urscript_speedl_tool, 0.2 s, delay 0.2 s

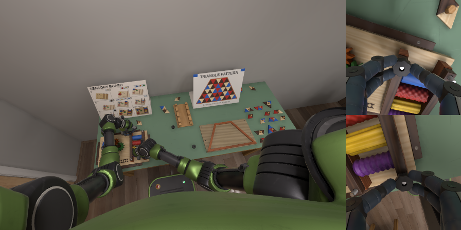R -199 940 200, 1 100 0, 100 -1 -1, 20, tips 0 -20 144, 12 16 146, -12 20 146. L -315 943 375, 0 100 0, 93 0 37, 19, tips 0 18 144, 12 -17 146, -12 -19 146. Base. Camera 1024, 0 88 48, 100 0 0

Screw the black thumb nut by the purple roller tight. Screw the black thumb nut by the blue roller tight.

speedl(in_tool([-0.001, -0.001, 0.001, 0.00, 0.02, -2.23]), a=5) # right
rq_move(206) # right
set_thumb([0.000, -0.006, 0.003]) # right
set_index([0.000, 0.022, 0.004]) # right
set_middle([0.000, 0.000, 0.000]) # right
speedl(in_tool([0.000, 0.000, 0.000, 0.00, 0.00, 0.00]), a=5) # left
rq_move(247) # left
set_thumb([0.000, 0.000, 0.000]) # left
set_index([0.000, 0.000, 0.000]) # left
set_middle([0.000, 0.000, 0.000]) # left
set_base([0.000, 0.000, 0.00])
